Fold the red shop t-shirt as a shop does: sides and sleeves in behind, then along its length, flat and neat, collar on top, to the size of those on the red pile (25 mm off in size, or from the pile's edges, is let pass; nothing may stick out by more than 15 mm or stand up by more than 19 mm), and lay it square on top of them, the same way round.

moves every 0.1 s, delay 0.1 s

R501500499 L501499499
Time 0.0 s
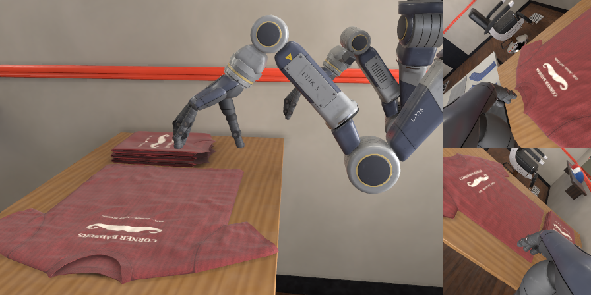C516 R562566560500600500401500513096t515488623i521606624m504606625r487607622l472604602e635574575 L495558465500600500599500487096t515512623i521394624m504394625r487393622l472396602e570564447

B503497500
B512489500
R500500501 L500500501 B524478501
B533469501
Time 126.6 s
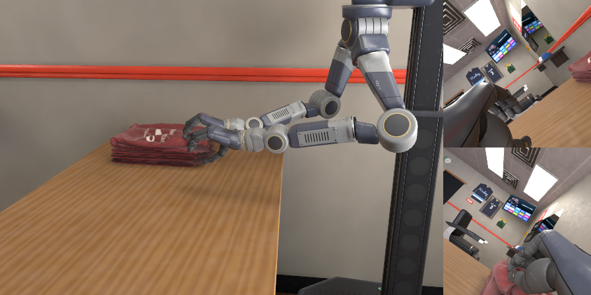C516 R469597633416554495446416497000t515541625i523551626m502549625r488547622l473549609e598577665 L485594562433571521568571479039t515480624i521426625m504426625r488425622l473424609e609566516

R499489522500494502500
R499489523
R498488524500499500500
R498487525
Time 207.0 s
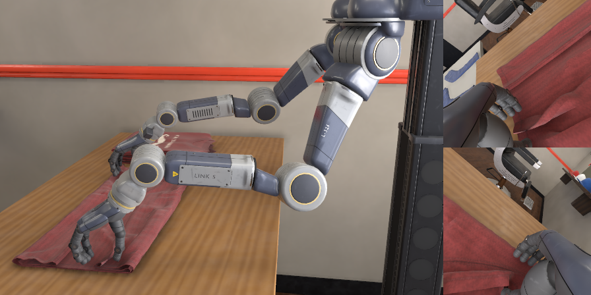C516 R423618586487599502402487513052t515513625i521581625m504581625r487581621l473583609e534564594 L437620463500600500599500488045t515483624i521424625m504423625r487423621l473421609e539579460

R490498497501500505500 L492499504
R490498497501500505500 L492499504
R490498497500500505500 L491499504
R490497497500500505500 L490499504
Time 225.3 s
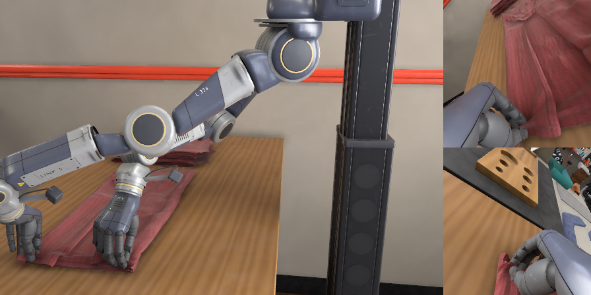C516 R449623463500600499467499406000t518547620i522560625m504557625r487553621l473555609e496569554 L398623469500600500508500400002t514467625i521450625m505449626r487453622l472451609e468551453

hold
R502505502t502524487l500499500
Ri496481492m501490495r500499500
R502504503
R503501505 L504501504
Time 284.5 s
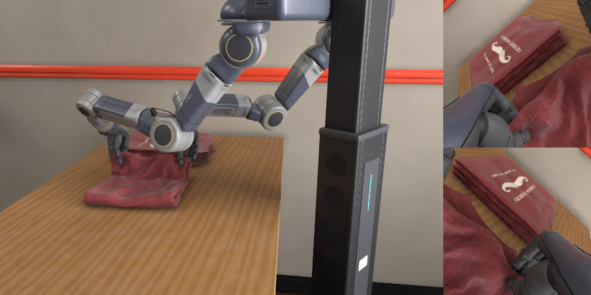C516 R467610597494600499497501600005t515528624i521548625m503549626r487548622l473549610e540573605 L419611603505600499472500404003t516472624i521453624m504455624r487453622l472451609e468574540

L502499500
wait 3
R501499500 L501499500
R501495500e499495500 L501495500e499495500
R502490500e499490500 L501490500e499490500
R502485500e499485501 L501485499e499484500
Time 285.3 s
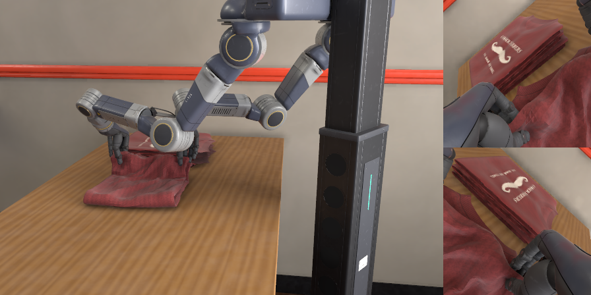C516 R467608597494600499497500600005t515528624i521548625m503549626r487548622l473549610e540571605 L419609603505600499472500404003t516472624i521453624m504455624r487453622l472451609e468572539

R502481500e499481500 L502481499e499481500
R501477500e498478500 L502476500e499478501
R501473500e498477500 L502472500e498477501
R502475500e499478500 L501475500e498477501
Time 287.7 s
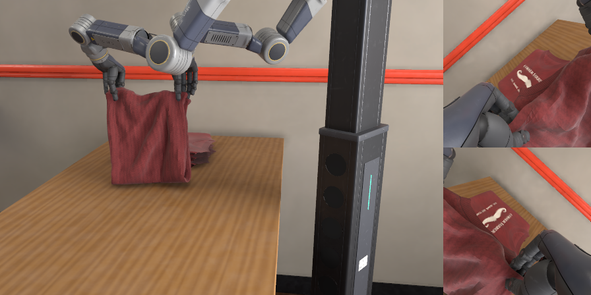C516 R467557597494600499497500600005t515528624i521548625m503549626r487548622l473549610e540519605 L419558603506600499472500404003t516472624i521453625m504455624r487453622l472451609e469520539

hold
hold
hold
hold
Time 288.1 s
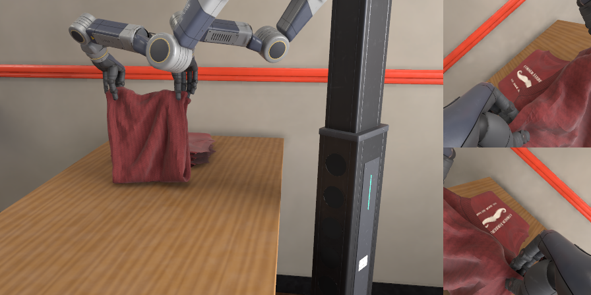C516 R467556597494600499497500600005t515528624i521548625m503549626r487548622l473549610e540519605 L419558603506600499472500404003t516472624i521453625m504455624r487453622l472451609e469521539

hold
hold
hold
hold
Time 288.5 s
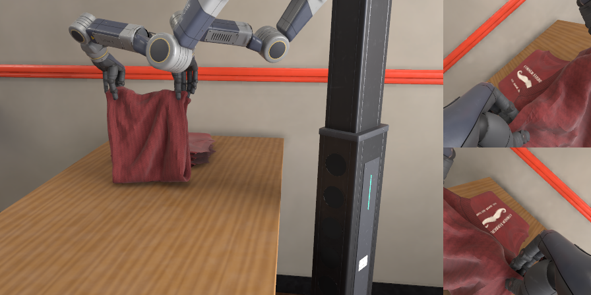C516 R467556597494600499497500600005t515528624i521548625m503549626r487548622l473549610e540519605 L419557603505600499472500404003t516472624i521453625m504455624r487453622l472451609e469521539

hold
R502496500501500500500 L502495498500499500500
R503493500501499500500 L502491497501499500500
R503491499502498500500 L502490497502498500500
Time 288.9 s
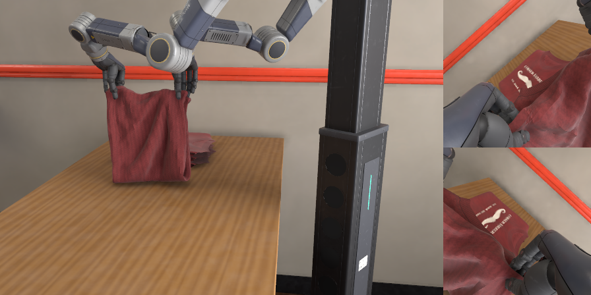C516 R467555597495600500496500600005t515528624i521548625m503549626r487548622l473549610e539519605 L419556602506600499472501404003t516472624i521453625m504455624r487453622l472451609e469521539

R503490500502498500500 L502489497502498500500
R503489500502498500500 L502488497502498500500
R504489501502498500500 L502488497502498500500
R504489500503498500500 L503488496502498500500
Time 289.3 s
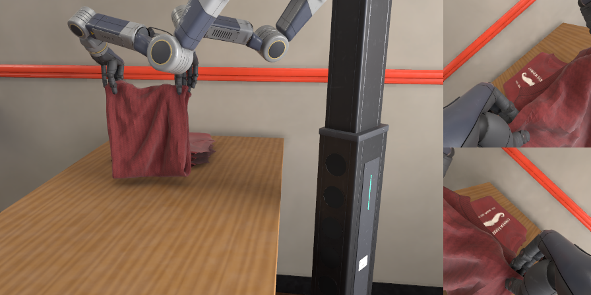C516 R468551597495600503493496600005t515529624i521549625m503549626r487548622l473549610e539518606 L419551601506600503476504403003t516472624i521453625m504455624r487453622l472451609e470522538

R505488500503498500500 L504487496503498500500
R504487500503498500500e500500497 L504486496503498499500
R504487501503497500500e503503492 L504485496503497499500
R505487500503496500500e506505488 L504485497503497500500
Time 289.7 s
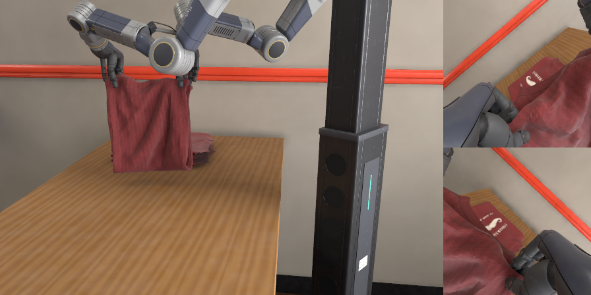C516 R469546597495600508490492599005t515529624i521549625m503549626r487548622l473549610e540519604 L420546599506599508479509403003t516472624i521453625m504455624r487453622l472451609e471523537

R506486502503496500500e508506487 L505486498503496500500
R507486504503495500500e508506492 L506485498503495500500
R507486506503495500500e507506498 L507485497503494500500
R507485508503494501500e506505501 L508485497502494500500
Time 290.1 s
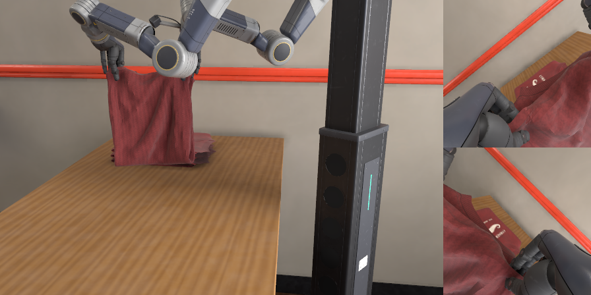C516 R472539599494599512482487597005t516529624i521549625m503549626r487548622l473549610e543522601 L422539598505599514487514402003t516472624i521453625m504455624r487453622l472451609e473525535

R508486510503493501500e507505504 L508486498502493500500
R508486511504493500500 L509486498503493501500
R508487512504493500500 L510486498503493501500
R508487512503493501500 L509486498503493500500t504463484
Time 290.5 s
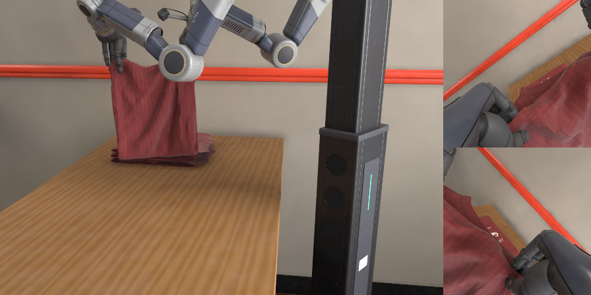C516 R474534604493598516472483595005t516529624i521549625m503549626r487548622l473549610e547524604 L425534598503598517496517402003t516472624i521453625m504455624r487453622l472451609e478527535

R507488513503493501500 L509488499503493500500
R506489515503493501500t503538483 L509489501503493501500
R506489516502493500500 L509489504502493501500
R507489517502492500500 L510489505502492500500
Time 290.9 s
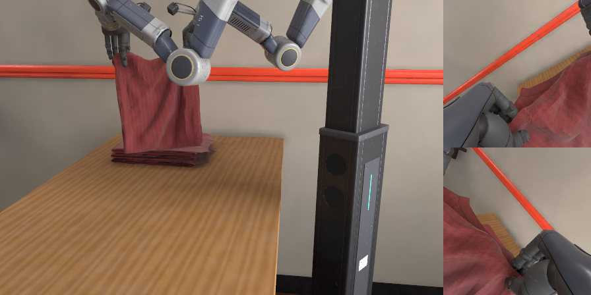C516 R476529610490598519463479590005t517530624i522550625m503549626r487548622l473549610e550526608 L428529598500598522507522403003t515471624i521452625m504455625r487453622l472451609e482529534

R507490518502492501500 L510490506502492500500
R506492519502492501500 L510491506502492501500
R506492519503492501500 L510492506502492501500
R505493519503493501500 L510494507502493501500
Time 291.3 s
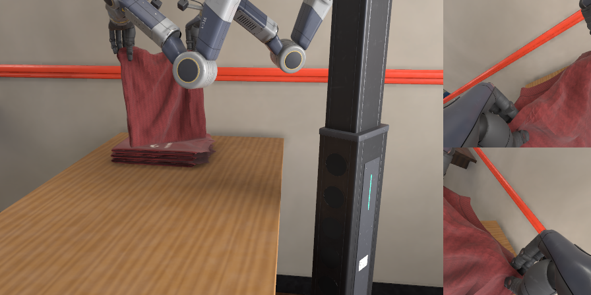C516 R478525619487597521452475584005t517530624i522550626m503549626r487548622l473549610e555529612 L431525601497597525519525405003t515471624i521452625m504454625r487453622l472451609e486531535

R504494519502493501500 L509495507502493501500
R504495519501493501500 L509495508501493501500
R504496519501494501500 L509495509501493501500
R504496520501494501500 L509495509501493501500
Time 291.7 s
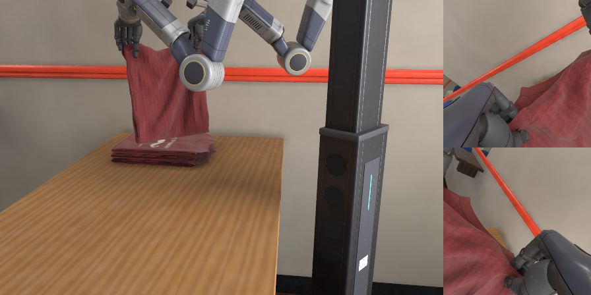C516 R479524627483596521444473578005t518530624i522550626m503549626r487548622l473549610e560531615 L434524605493596526528527408003t515471624i521452625m504454625r487453622l472451609e490533535

R504496520501493501500 L509496510501494501500
R503497519501493501500 L509497510501494501500
R503497519501494501500 L509497511502493501500
R503497519501494501500 L508497510502493500500
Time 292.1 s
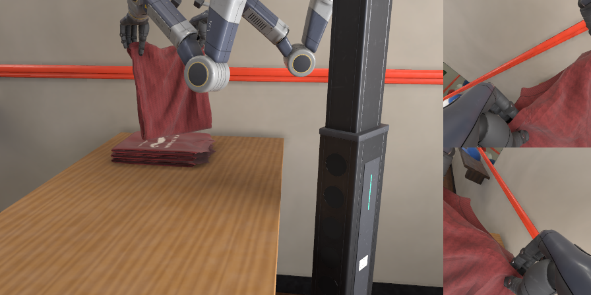C516 R479522636480596521436472572005t518530624i522550626m503549626r487548622l473549610e565532616 L438522609489596527537529412003t515471624i521452625m504454625r487453622l472451609e493534536

R503497519502494501500 L508497510501494500500
R502498518502494501500 L508498510501494501500
R502499518501494501500 L508498509501494501500
R502498517500494501500 L508498509501494501500
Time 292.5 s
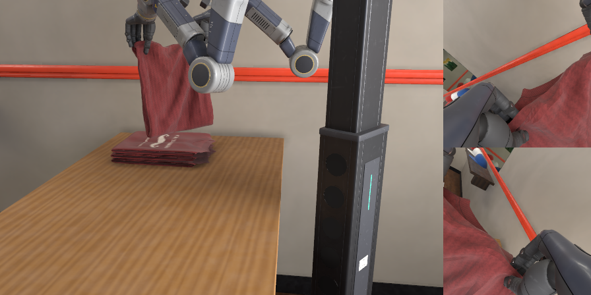C516 R480522644478595521430470565004t518530624i522550626m503549626r487548622l473549610e568533618 L440522614486595528545531416003t515471624i521452625m504454625r487453622l472451609e495534537

R502498516500494501500 L508499509500495501500
R502499516501495501500 L508499509500495501500
R502499516501495501500t501537483 L507498509501495501500
R501499515501495501500 L507498508501495500500
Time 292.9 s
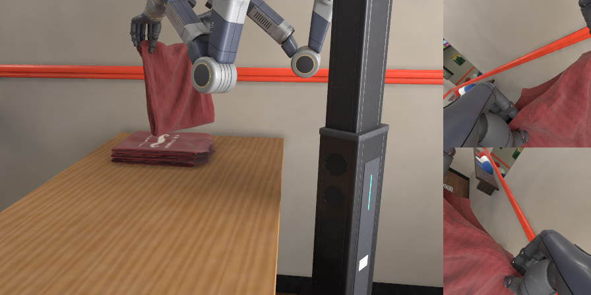C516 R480521652475595519426468559004t519530624i522551626m503549626r487548622l473549610e570533619 L443521618482595527551532420003t515471624i521452625m504454625r487453622l472451609e497535538

R501498514500495501500 L507499508501495500500
R501499513500495501500 L506499508501495501500
R501499512501496501500 L506499507500496501500
R501499512501496500500 L506499506500496501500
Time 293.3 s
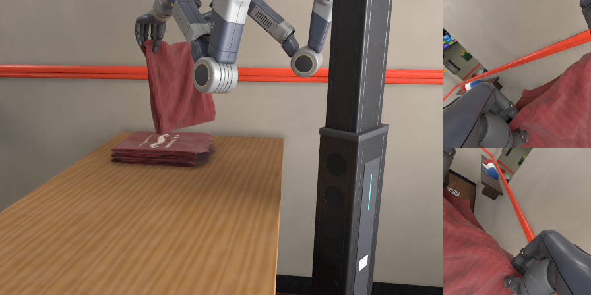C516 R480521658473594518422467553004t519531624i522551626m503549626r487548622l473549610e571533621 L445521622480594526556533424003t514471624i521452625m504454625r487453622l472451609e497535539

R500498511500496500500 L505499506501496500500
R500498510500497501500 L505499506501496500500
R501499508501497501500 L505499506500497500500
R501500508501497501500 L504499505500497501500
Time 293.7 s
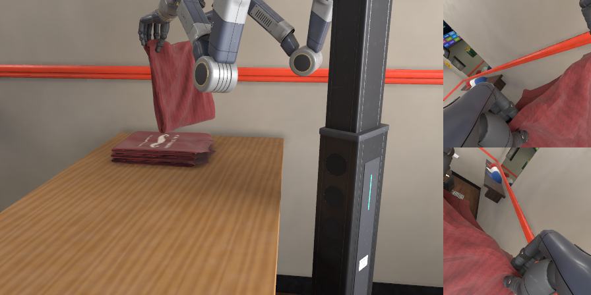C516 R479521663471594517419467549004t519531624i522551626m503549626r487548622l473549610e571533622 L447521625479594526560534428003t514471624i521452625m504454625r487453622l472451609e497534540

R501499506500498500500 L503499503
R501499503500499500500 L503499501500499500500
L502499500
hold
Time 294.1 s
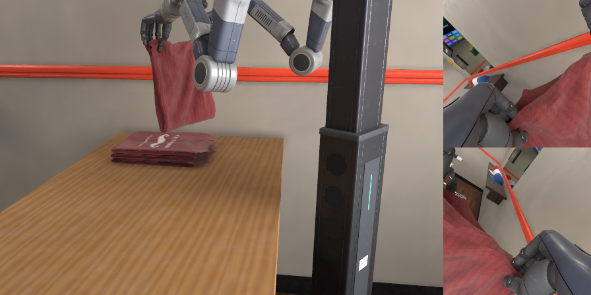C516 R479521665471594517418467547004t519531624i522551626m503549626r487548622l473549610e571533623 L448521626477594525562534429003t514471624i521452625m504454625r487453622l472451609e497534541

hold
hold
hold
R501499498 L501500498
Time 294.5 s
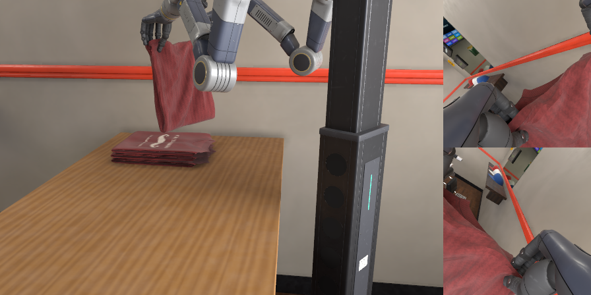C516 R479521665471594517418466547004t519531624i522551626m503549626r487548622l473549610e571533623 L448521626477594525562534429003t514471624i521452625m504454625r487453622l472451609e497534541

hold
hold
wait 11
B500499501
B500498502
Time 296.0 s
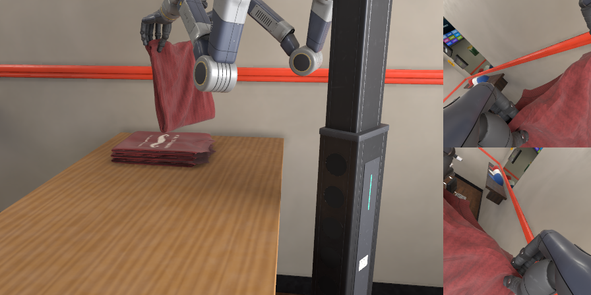C516 R479521664471594517418466547004t519531624i522551626m503549626r487548622l473549610e571533623 L448521626477594525562534429003t514471624i521452625m504454625r487453622l472451609e497534541

B501497503
B501496504
B501495506
B501494507
